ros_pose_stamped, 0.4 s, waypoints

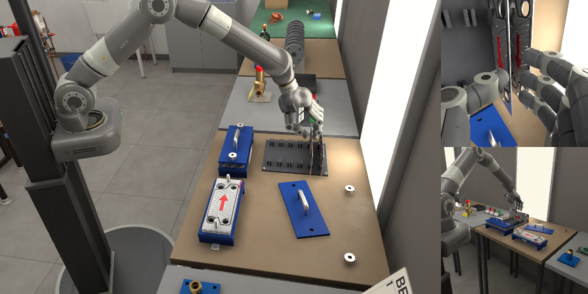R 815 -136 974, 41 -18 -89, 79 -41 45, 13, tips 0 -20 176, 30 18 178, 0 17 178, -30 17 178. Base. Camera 329 -1085 1647, 14 81 -58, 98 -21 -5
pose: {position: {x: 0.8152, y: -0.1360, z: 0.9736}, orientation: {x: 0.831, y: 0.507, z: 0.130, w: 0.189}}
gripper: {position: 0.0132}
thumb: {thumb_x: 0.0000, thumb_y: -0.0196, thumb_z: 0.1756}
index: {index_x: 0.0303, index_y: 0.0179, index_z: 0.1781}
middle: {middle_x: 0.0000, middle_y: 0.0169, middle_z: 0.1781}
ring: {ring_x: -0.0303, ring_y: 0.0174, ring_z: 0.1778}
base: {forward: 0.0000, left: 0.0000, turn_left: 0.000}

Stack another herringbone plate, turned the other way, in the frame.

pose: {position: {x: 0.8241, y: -0.1321, z: 0.9736}, orientation: {x: 0.809, y: 0.534, z: 0.135, w: 0.207}}
gripper: {position: 0.0133}
thumb: {thumb_x: 0.0000, thumb_y: -0.0195, thumb_z: 0.1756}
index: {index_x: 0.0303, index_y: 0.0178, index_z: 0.1781}
middle: {middle_x: 0.0000, middle_y: 0.0172, middle_z: 0.1782}
ring: {ring_x: -0.0303, ring_y: 0.0173, ring_z: 0.1778}
